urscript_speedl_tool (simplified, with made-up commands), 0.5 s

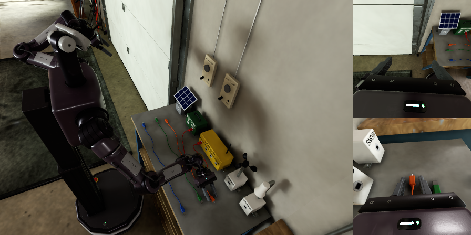R 264 1051 427, 40 57 -72, -87 0 -49, 36. L -393 676 1217, 58 77 25, 35 4 -94, 110. Base. Camera 1909, 5 73 69, 100 -7 0

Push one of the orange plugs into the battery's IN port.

right: speedl(in_tool([0.000, 0.000, 0.001, -0.01, -0.01, -0.01]), a=5)
right: rq_move(250)
left: speedl(in_tool([0.000, 0.000, 0.000, 0.00, 0.00, 0.00]), a=5)
left: rq_move(0)
set_base([0.000, 0.000, 0.000])
